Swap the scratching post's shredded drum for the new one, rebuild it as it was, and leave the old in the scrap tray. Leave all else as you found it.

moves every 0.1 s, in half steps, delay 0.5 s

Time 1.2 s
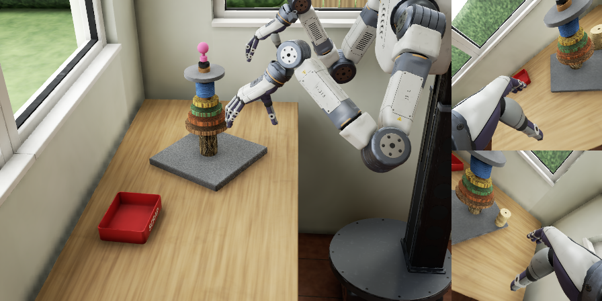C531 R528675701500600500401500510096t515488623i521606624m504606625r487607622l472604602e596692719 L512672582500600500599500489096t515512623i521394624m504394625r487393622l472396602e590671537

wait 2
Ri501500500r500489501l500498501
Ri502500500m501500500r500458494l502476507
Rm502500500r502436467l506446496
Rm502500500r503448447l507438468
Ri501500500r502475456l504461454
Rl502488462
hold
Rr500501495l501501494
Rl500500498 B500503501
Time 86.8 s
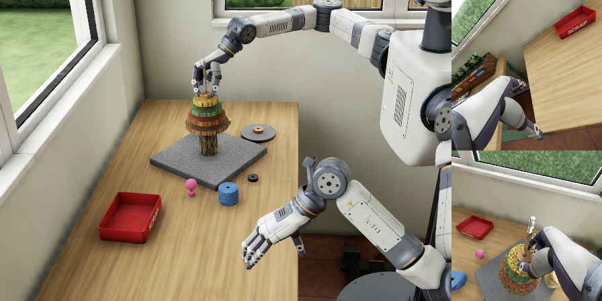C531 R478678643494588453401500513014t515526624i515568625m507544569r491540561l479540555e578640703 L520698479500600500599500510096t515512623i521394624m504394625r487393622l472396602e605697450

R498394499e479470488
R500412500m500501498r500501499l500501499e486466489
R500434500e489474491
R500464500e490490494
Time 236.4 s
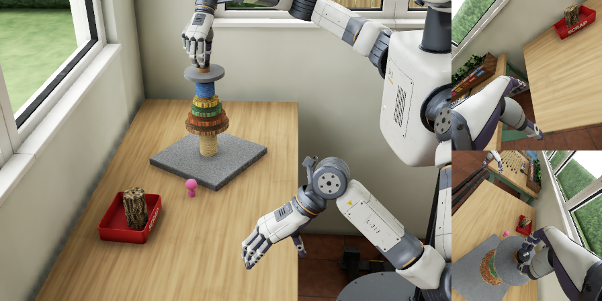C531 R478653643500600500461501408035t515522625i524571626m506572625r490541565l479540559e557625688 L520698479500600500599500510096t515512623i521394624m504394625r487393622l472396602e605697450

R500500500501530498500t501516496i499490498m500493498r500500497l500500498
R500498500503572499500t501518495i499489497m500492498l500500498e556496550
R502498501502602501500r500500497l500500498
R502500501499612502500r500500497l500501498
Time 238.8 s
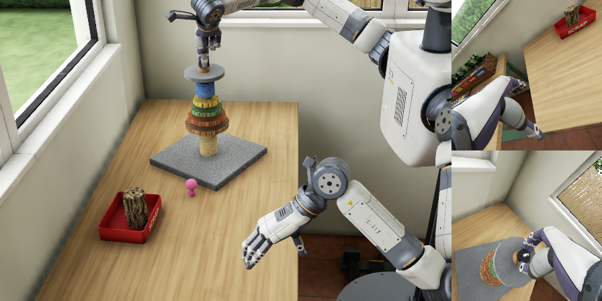C531 R478653643499600500501500600026t514526624i524567625m506566624r490543556l478542551e546604664 L520698478500600500599500510096t515512623i521394624m504394625r487393622l472396602e605697450

R503500499498374499500t501498500m501504501r500499505l500499503e558508609
R501500498500376500500r500499503l501498505e555538619
R498500499500376500500r500501504l500500503
R499500502499378502500m500499500
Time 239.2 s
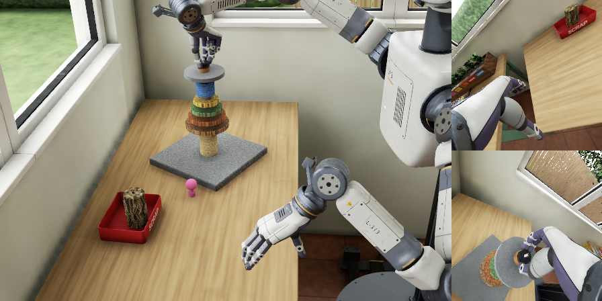C531 R477653643500600501540499592031t513523624i524569626m506569625r490543556l478542551e543597650 L520699478500600500599500510096t515512623i521394624m504394625r487393622l472396602e605697450

R500498500499374502500r500501503l500500502
R502500501498374499500r500500502e560560583
R500502500500378500500
R499502502498386499500r500499501l501500501
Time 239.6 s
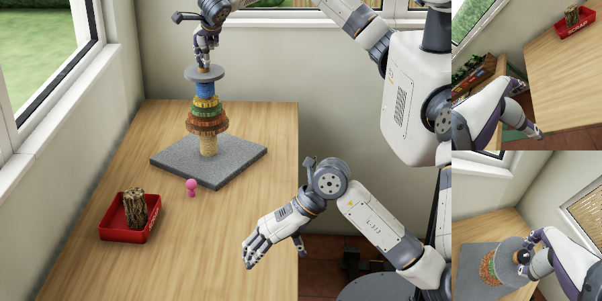C531 R478653643501600500461500592041t515519624i524575626m507575625r490541560l478540555e554598670 L520698478500600500599500510096t515512623i521394624m504394625r487393622l472396602e605697450

R499502502497392501500r500499501e518544529
R499500502497394501500l500499501
R500500500497394501500r500499501l500499501e477550503
R498500499500392500500e453558488
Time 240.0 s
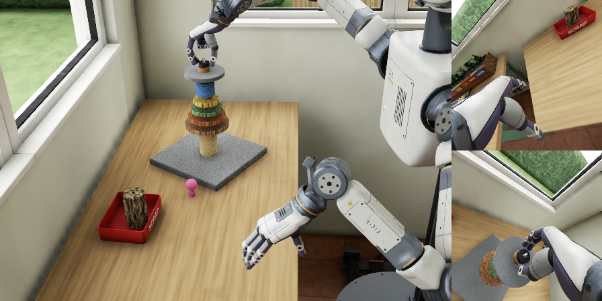C531 R478653643500600500406500533040t515519624i524575626m507574625r490542564l478540558e565609688 L520698479500600500599500510096t515512623i521394624m504394625r487393622l472396602e605697450

R497504501500388500500t500502500i500497500m500497500
R497504501500382500500t500505500i500494500m500495500
R500500500500378500500m500495500
R502498497498408499500t500504500i500495500m500495500
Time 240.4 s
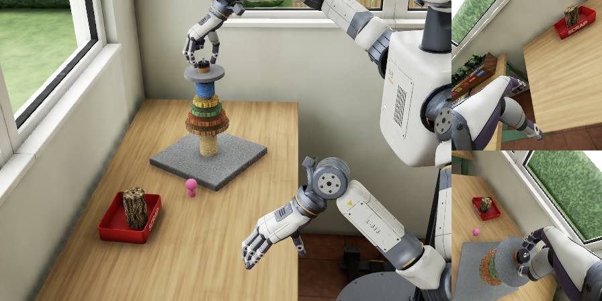C531 R478653643500600500408500460040t515519624i524575626m507574625r490541565l479540559e569618695 L520698479500600500599500510096t515512623i521394624m504394625r487393622l472396602e605697450

R499500497498454499500t500504500i500499500m500499500
R500500500500488500500t501505499i499496499m500497499l500500499
Rt501516496i499492498m499493497r500500498l501501498
Rt502524492i498487496m499489495r500500497l501500497
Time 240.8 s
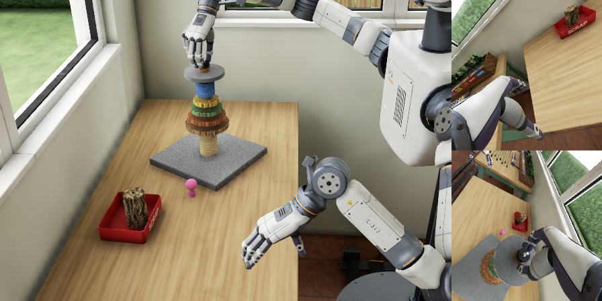C531 R478653643500600500459500409036t515521624i524572626m507572625r490540566l479539560e559626690 L520698479500600500599500510096t515512623i521394624m504394625r487393622l472396602e605697450

R498500499502514501500t502522493i499489497l501500497
R500500500502554501500i499489497m500490497r500500497l500500497e545496541
R500500500500594500500t501521494r500500497
R500498500500616500500t500519495i498490498m500491498r500500497l500501498
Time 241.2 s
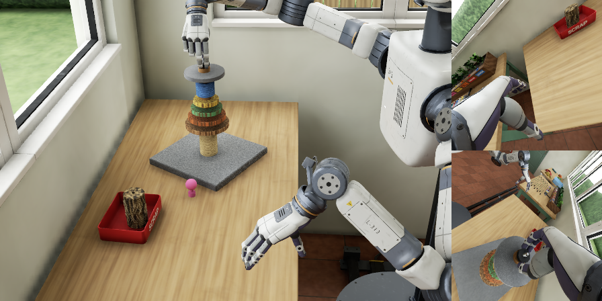C531 R478653643500600499500499400029t515524624i524569626m507568625r490540566l479539560e550626682 L520698479500600500599500510096t515512623i521394624m504394625r487393622l472396602e605697450

R497500501500618500500t500512497i499494499m500494498r500500497l501501498e567492547
R498500499499612502500t501510498m500495499l501501498
R497500501499608502500t501509498i499496499m500496499r500501497l500501498
R497500501499608502500t501508498l500500498
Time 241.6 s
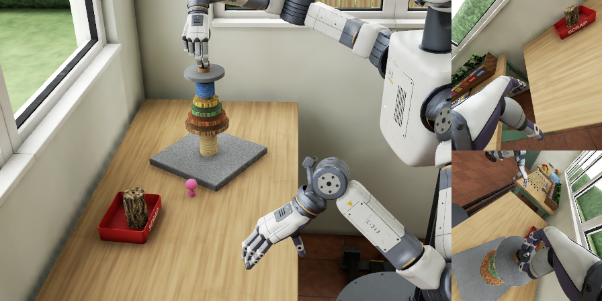C531 R478653643500600501487501401025t516526624i524567625m506567624r490540563l479539556e553626685 L520698478500600500599500510096t515512623i521394624m504394625r487393622l472396602e605697450

R497500501500610500500t501506499i499498499m500497499l500501498e496466488
R497502501500616500500t501506499r499502499l500501499
R497502501500618500500t501507499r499502500l500501500
R497500501500622500500t501508498e445450439
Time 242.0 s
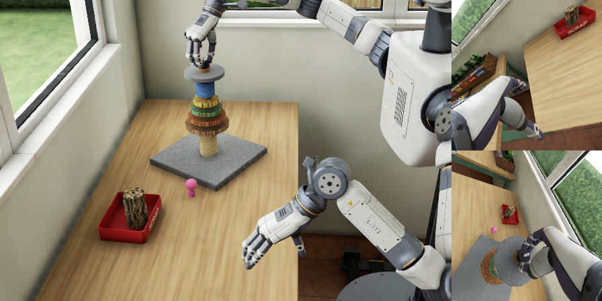C531 R478653643501600501422501438026t515526624i524566625m506567625r491540559l479540553e566625695 L520698478500600500599500510096t515512623i521394624m504394625r487393622l472396602e605697450

R497500501500624500500t501511498i499496500m499496499r500501500
R499500502500626500500t502513497i499496499r500501499
R500502500501624498500t502514497i499495499m500495498l500500499e431466410
R499502502501622498500t502512497i499496499e438458400
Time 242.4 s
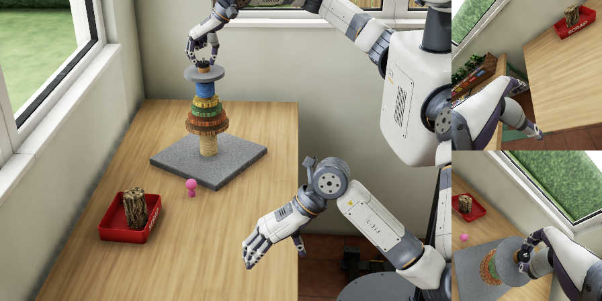C531 R478653643500600500400500506027t515525624i524567625m507567625r490541557l479541551e566619693 L520698478500600500599500510096t515512623i521394624m504394625r487393622l472396602e605697450

R499502502501624498500t502510498i500497499m500496499e445458393
R500502500501624498500t501505499i500499500m500498500e450470393
R500502500499624497500t501500500i500501500m499500500l500500501e458468384
R498500499498566499500t500498500i500503500m500502500e484460418
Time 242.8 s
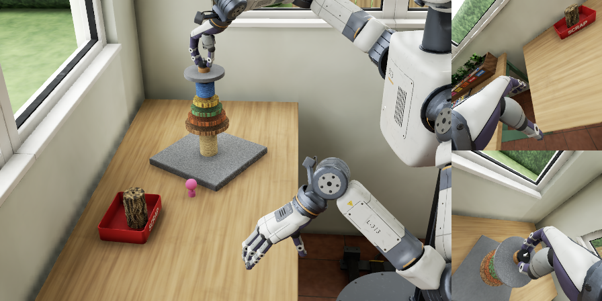C531 R478653643499600499436500577026t514525624i524566625m506566625r490543557l478542552e555611681 L520698478500600500599500510096t515512623i521394624m504394625r487393622l472396602e605697450

R498498499500478500500t500496500i500505500m500505500
R502498501500408500500t500494500i500507500m500507500r500498502l501499502e550460549
R503500502500382500500t501496500m500506500r500498504l500499503e559480584
R502500501498376499500m500503500r500497504l501498505e560508606
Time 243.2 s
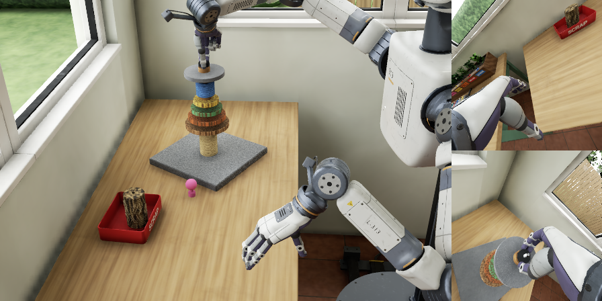C531 R478653643500600500512500599027t514525624i524566625m506567625r490543556l478542551e545604662 L520698478500600500599500510096t515512623i521394624m504394625r487393622l472396602e605697450

R498502499498378499500r500499506l500499503e557540615
R498500499499378502500l500500503e556562617
R500500500499378502500r500500504l500500502
R502498501499378502500
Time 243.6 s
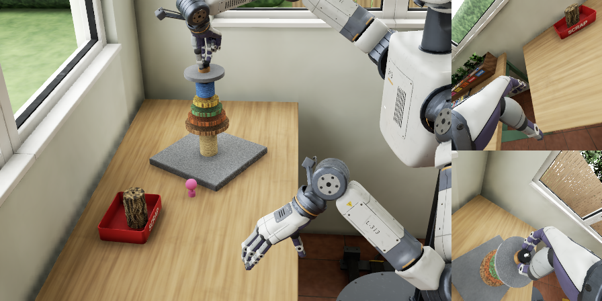C531 R477653643500600500516500599035t514521624i524571625m506571625r490543557l478542552e546597656 L520698478500600500599500510096t515512623i521394624m504394625r487393622l472396602e605697450

R502500501500378500500r500500502l501500501
R500500500500382500500l501500501
R499502502498388499500e530548539
R497500501497394501500
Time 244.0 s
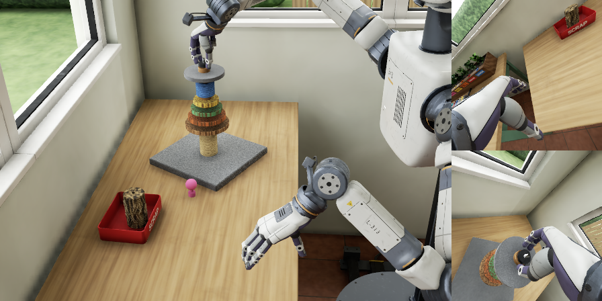C531 R477653643501600500438500578040t515519624i524574625m506575625r490540563l478540556e557602677 L520698479500600500599500510096t515512623i521394624m504394625r487393622l472396602e605697450

R497500501497394501500l500499501
R497500501498392499500e472546497
R499502502498388499500
R500504500498386499500t500505500i500496500m500495500
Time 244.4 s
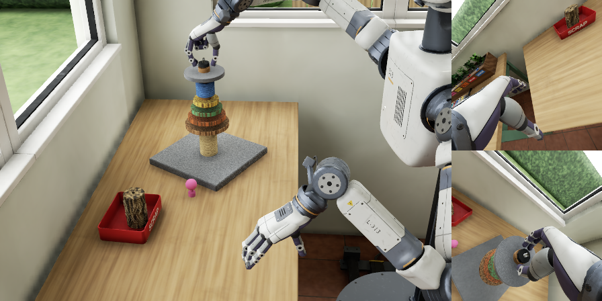C531 R478653643500600501400500508040t515519624i524574625m506575625r490540566l479540558e567614692 L520698479500600500599500510096t515512623i521394624m504394625r487393622l472396602e605697450

R500500500499380502500
R499500497499384502500t500505500i500496500m500495500
R499500497500418500500t500504500i500496500m500495500
R499500497500462500500t500504500i500496500m500495500
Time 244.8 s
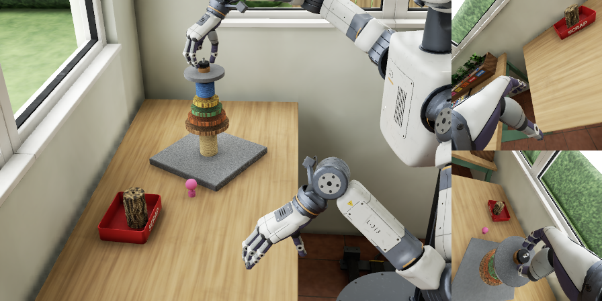C531 R478653643500600501419500441040t515519624i524574625m506575625r490540566l479539559e567622695 L520698479500600500599500510096t515512623i521394624m504394625r487393622l472396602e605697450

Rt500502500i500499500m500499500
Rt501515496i499494498m500494497r500500498l501501498
Rt502526491i498489496m500489495r500500497
R500500500501520498500t503527490i498487496m500488494l501500497
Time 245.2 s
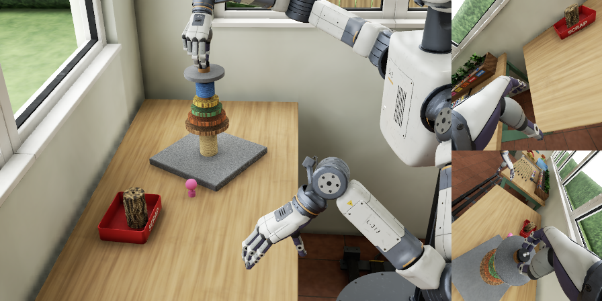C531 R478653643500600500484500401032t515523624i524570625m506570625r490540566l478539559e554626686 L520698479500600500599500510096t515512623i521394624m504394625r487393622l472396602e605697450

R500500500501558498500t503527490i498486496m499487495r500500497l500500498e545496541
R503500499502594501500t504531488i498484495m499485494r500500497l500500498
R503498499502610501500r500500497l501500498
R501500498499612502500t504529490i498485496m500486495r500500497l501501498
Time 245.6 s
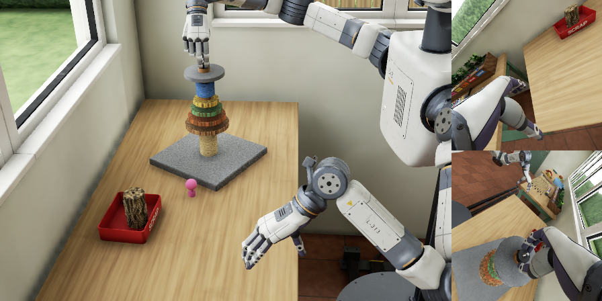C531 R478653643500600499501499400028t515524625i524568625m506567626r490540566l478539559e550626682 L520698479500600500599500510096t515512623i521394624m504394625r487393622l472396602e605697450

R499500497499610502500t504526491i499486496m500488495l500501498e551484531
R501500498499608502500t504522494i499490498m500490497r500501497l500500498
R501500498500608500500t503518495i499492498m500493498l500500498
R499500497500608500500t504514496i499494498m500494498r500501498l500501498
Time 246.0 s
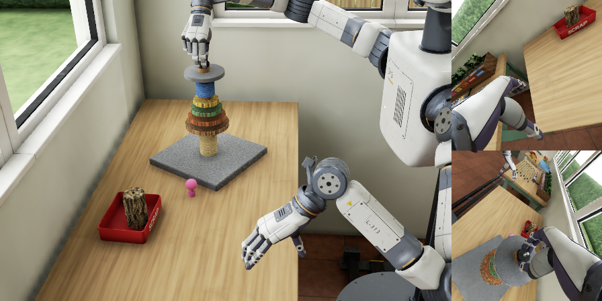C531 R478653643500600501468501405024t515527624i523567625m506565624r490540562l479540556e557625688 L520698479500600500599500510096t515512623i521394624m504394625r487393622l472396602e605697450

R499500497501612498500t503511497i499495499m500495498r500501498e478464475
R498500499500612500500t504511498
R498500499501614498500t504514497i499493499m499493498r499501499e451450445
R498500499503614499500t505520494i499491497m499491496r499502499
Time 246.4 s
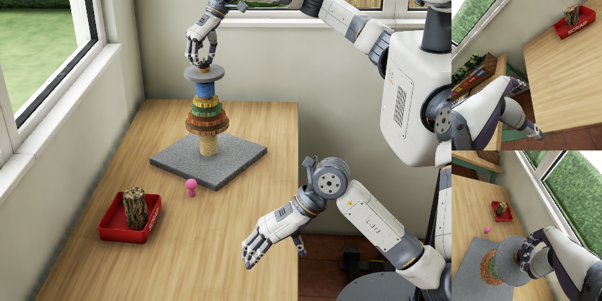C531 R478653643500600500413500452024t514527624i524566625m506565625r490540559l479540553e567623695 L520698479500600500599500510096t515512623i521394624m504394625r487393622l472396602e605697450

R498500499503616499500i499492498m499491497
R498500499503616499500t504514497i499494499m500493498r500501500e432464415
R498500499501616498500t502503500i499499500m500499500r500499500e436464408
R498500499501602498500t502498500i500502500m500502500e449466414
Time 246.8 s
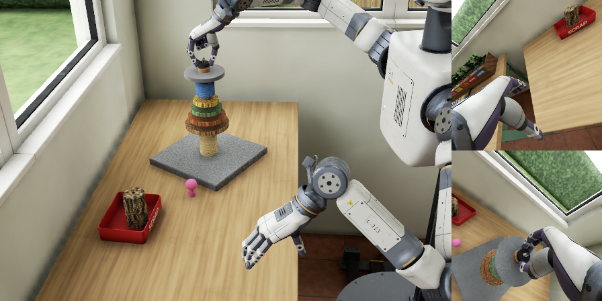C531 R478653643500600499403500522025t514526624i524567625m506566625r490541557l478541551e565617692 L520698479500600500599500510096t515512623i521394624m504394625r487393622l472396602e605697450

R498500499501566498500t503496500i500505500m500504500r500499500
Rt504494500i500507500m500506500r500499501l500500501
Rt502492500i500509500m500509499r500500503
R503500502501502498500t502495500i500506500m500507500r500499504l501498505
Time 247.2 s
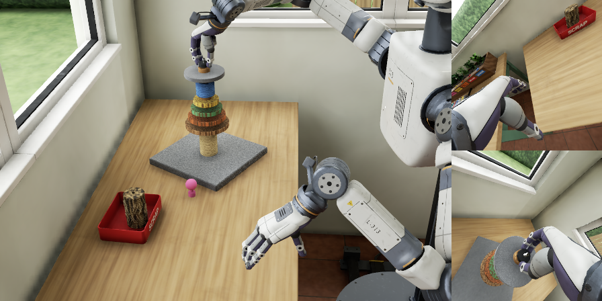C531 R478653643499600499444500583024t512526624i524566625m506566625r490543556l478541551e554610679 L520698478500600500599500510096t515512623i521394624m504394625r487393622l472396602e605697450

Rm500503500r500499507l500499503
Rl501497504
Rr500500504l501498503
R500488500r500500502l501499503
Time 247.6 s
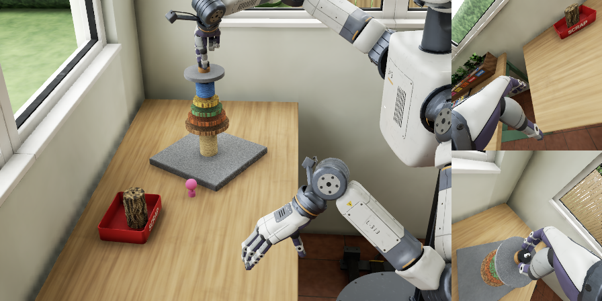C531 R477653642499600500488500599033t513522624i524570625m506570625r490542556l478541551e547605667 L520699478500600500599500510096t515512623i521394624m504394625r487393622l472396602e605697450

R500470500r500500502
R496454484e504470477
R491448460500498500500l500501501e499458455
R485466431500496500500e486466438
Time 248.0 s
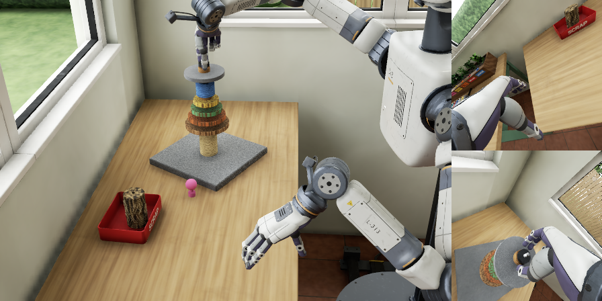C531 R478653643500600500489500599044t515517624i524576625m506577625r490540563l478540556e547605667 L520698478500600500599500510096t515512623i521394624m504394625r487393622l472396602e605697450

R480496409500496500500e470488429
R475530401500496500500e461508428
R474554403500494500500e459520431
R480572413e463528441
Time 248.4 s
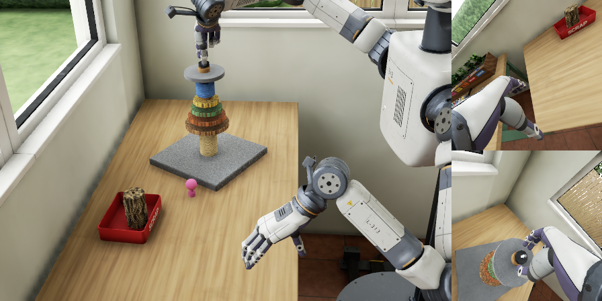C531 R477649642500600500489500599044t515517624i524576625m506576625r490540566l479538559e547603665 L520698479500600500599500510096t515512623i521394624m504394625r487393622l472396602e605697450

R485584424500496500500
R486592433500496500500
R487596443500496500500
R488602451497496501500
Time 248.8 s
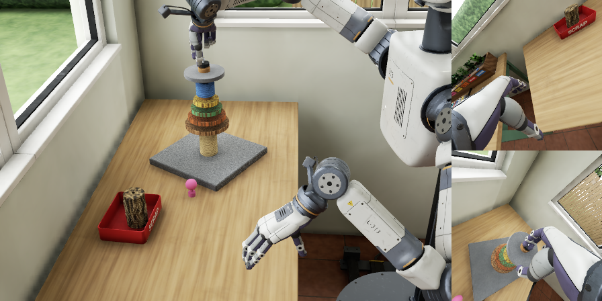C531 R474646626500600500486500599044t515517624i524576625m506576625r490540566l479539559e543599652 L520698478500600500599500510096t515512623i521394624m504394625r487393622l472396602e605697450

R490604454497496501500e477548465
R491606457500494500500e479550462
R491606457e479560462
R490606459500496500500
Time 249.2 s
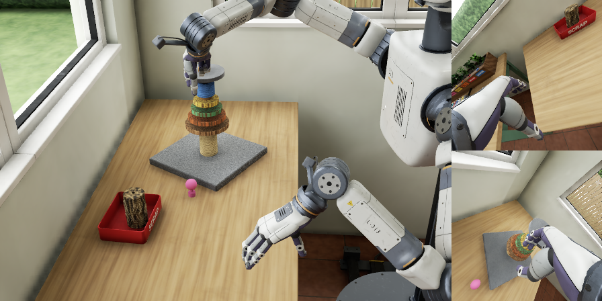C531 R471659612500600501484499599044t515517624i524576625m506576625r490540566l479539559e536606641 L520698478500600500599500510096t515512623i521394624m504394625r487393622l472396602e605697450

R490608459499496502500
R493600465
R494590471499496502500
R495570481
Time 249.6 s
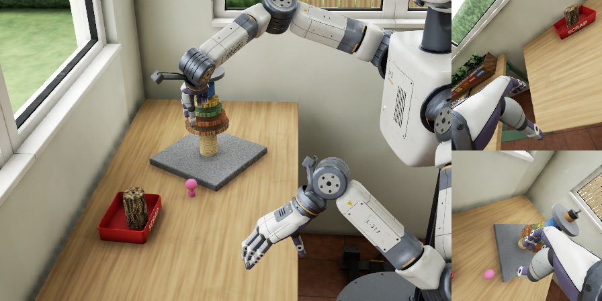C531 R469682601500600500480500598044t515517624i524576625m506576625r490540566l479539559e531616634 L520698479500600500599500510096t515512623i521394624m504394625r487393622l472396602e605697450

R498552487
R499530497500500500500
hold
hold
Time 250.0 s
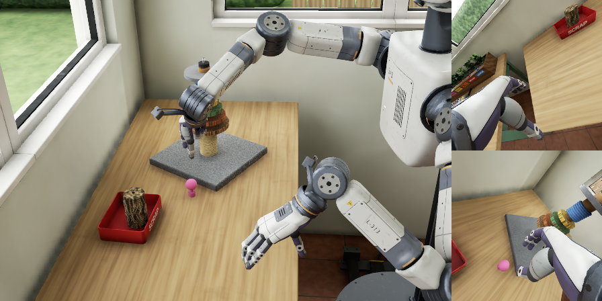C531 R467700594500600500478500598044t515517624i524576625m506576625r490540566l479539559e527630626 L520698479500600500599500510096t515512623i521394624m504394625r487393622l472396602e605697450

hold
hold
R500514500
R500530500
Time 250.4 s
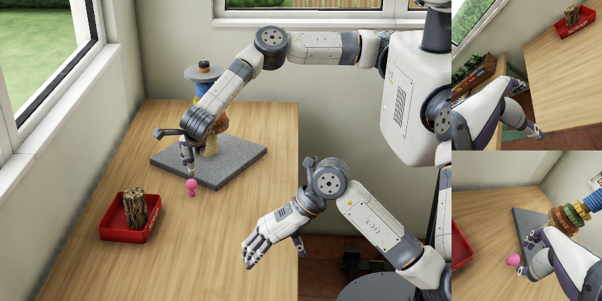C531 R466714591500600500477500597044t515517624i524576625m506576625r490540566l479539559e526637622 L520698479500600500599500510096t515512623i521394624m504394625r487393622l472396602e605697450

R501546498
R501552498
R500550500
R499538502t500506500i500494500m500494500
R500522500t500512500i500488500m500488500
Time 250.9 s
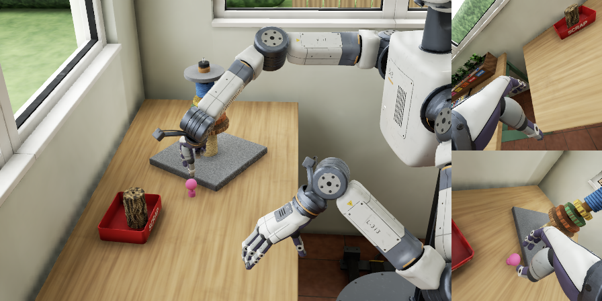C531 R466714591500600500477500597044t515517624i524576625m506576625r490540566l479539559e526638622 L520698479500600500599500510096t515512623i521394624m504394625r487393622l472396602e605697450

R500512500
Rt500503500i499499500m500499500
Rt501507498i499498499m500498498r500500498l500500499
Rt501514496i499495498m500495497r500500497l500500497
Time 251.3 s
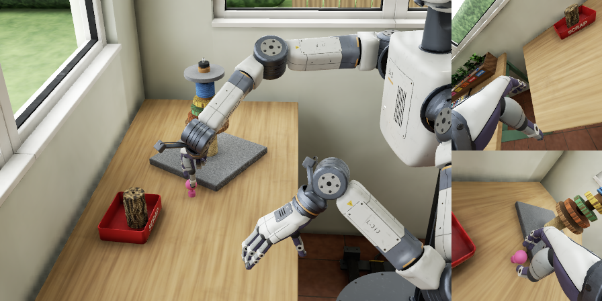C531 R467724591500600500477500597044t515517624i524576625m506576625r490540566l479539559e526644621 L520698478500600500599500510096t515512623i521394624m504394625r487393622l472396602e605697450

Rt501515496i499493498m500493497l501500497
Rt501515496i499492498m500492498r500500497
R500494500i499492498r500500497l501501498
R500482500l501501498
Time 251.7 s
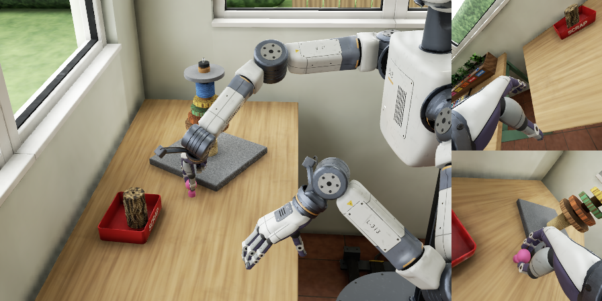C531 R467727591500600500477500597028t515525625i524567626m506567626r490540566l479539559e526646620 L520698479500600500599500510096t515512623i521394624m504394625r487393622l472396602e605697450

R500462500t501515496i499492498r500500497l500500498
R501438503l500500498
R503416511500492500500r500501497l500500498
R504398521500480500500
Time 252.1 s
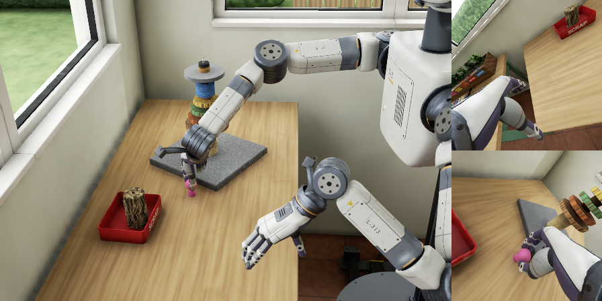C531 R467727591500600500477500597025t515527624i524568625m506567624r490540563l479539556e526646620 L520698478500600500599500510096t515512623i521394624m504394625r487393622l472396602e605697450

R507390532500468500500r500501498l500501498
R508388537500462500500
R509390540500458500500r500501498e528418582
R509390540500458500500
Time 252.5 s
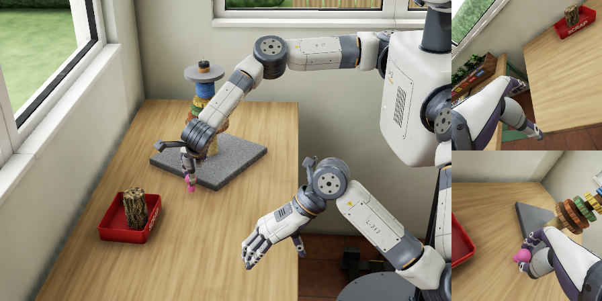C531 R467720591500600500477500597025t515527624i524567625m506567625r490540560l479540554e526642622 L520698478500600500599500510096t515512623i521394624m504394625r487393622l472396602e605697450

R509388543501458498500
R511388544501460498500r499502499l500501500
R511388548500460500500e548446575
R511390551500458500500e554452577
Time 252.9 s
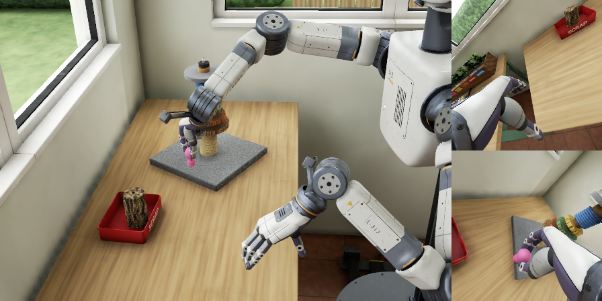C531 R468700596500600500459500591025t515527624i524567625m506567625r490541557l479541552e528628635 L520698479500600500599500510096t515512623i521394624m504394625r487393622l472396602e605697450

R512392554498458499500e556464578
R514398558498458499500e557474576
R514402562500458500500e558482574
R515408565500458500500e557490569
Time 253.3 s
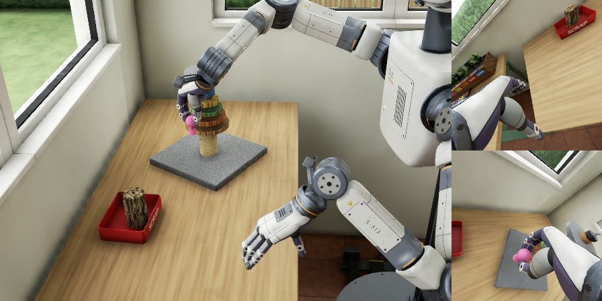C531 R469678604500600500436500576025t515527624i524567625m506567625r490542556l478541551e535615651 L520698478500600500599500510096t515512623i521394624m504394625r487393622l472396602e605697450

R516414568500460500500e555498563
R515418572500458500500e555504561
R516428575500462500500
R516444575500466500500
